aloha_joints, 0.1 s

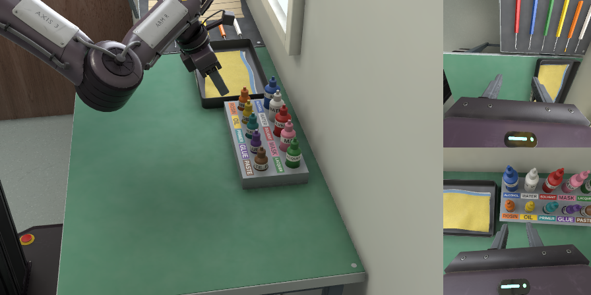R joints 52 21 -65 92 -78 -55 132, 522 -24 919, 42 6 -90, 14 -99 0, 37. L joints 98 86 -115 128 -66 -17 38, 373 332 950, 21 -1 -98, 98 0 21, 60. Torso joints 804. Base. Camera 383 -1126 1610, 10 78 -62, 99 -13 -1
[1.713, 1.505, -2.015, 2.232, -1.152, -0.305, 0.666, 0.55, 0.903, 0.375, -1.132, 1.614, -1.361, -0.953, 2.304, 0.33, 0.804, 0.000, 0.000, 0.000]

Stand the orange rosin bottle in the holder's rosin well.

[1.712, 1.504, -2.015, 2.230, -1.150, -0.304, 0.664, 0.55, 0.926, 0.422, -1.165, 1.688, -1.401, -0.923, 2.386, 0.33, 0.804, 0.000, 0.000, 0.000]
